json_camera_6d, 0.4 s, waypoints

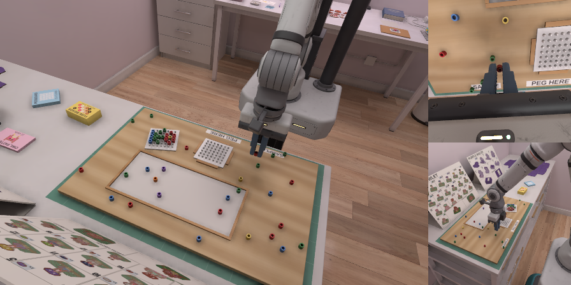R 110 21 658, -8 72 69, -93 -31 22, 9. Camera 528, 8 -72 -69
{"arm": {"position": [0.110, 0.021, 0.658], "rotation": [-0.369, 0.623, -0.690, -0.926, -0.307, 0.218], "gripper": 0.009}}

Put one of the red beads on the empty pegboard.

{"arm": {"position": [0.025, 0.020, 0.657], "rotation": [-0.369, 0.622, -0.690, -0.926, -0.312, 0.214], "gripper": 0.006}}
